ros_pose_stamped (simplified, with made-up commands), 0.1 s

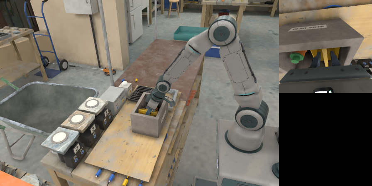R 542 -67 120, 39 -2 -92, 8 100 1, 32. Base. Camera 303 783 867, 26 -78 -57, -96 -28 -6
pose: {position: {x: 0.5424, y: -0.0668, z: 0.1201}, orientation: {x: 0.040, y: 0.979, z: -0.003, w: 0.202}}
gripper: {position: 0.0324}
base: {forward: 0.0000, left: 0.0000, turn_left: 0.000}

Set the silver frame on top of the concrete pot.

pose: {position: {x: 0.5424, y: -0.0668, z: 0.1255}, orientation: {x: 0.039, y: 0.979, z: -0.004, w: 0.201}}
base: {forward: 0.0001, left: 0.0000, turn_left: -0.001}
